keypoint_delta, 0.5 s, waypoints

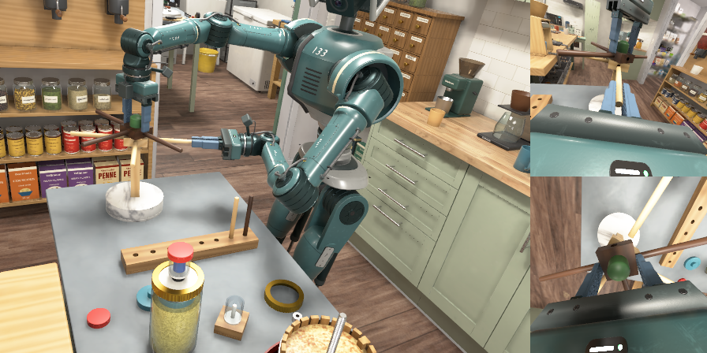R -272 454 1076, 1 100 1, 81 0 -59, 59. L -116 497 1107, -98 2 -19, -19 0 98, 11. Base. Camera 1518, 7 46 89, 99 -16 0

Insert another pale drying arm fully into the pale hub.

R501497500507500494491500506 L483500497502500489498500510 B500500500
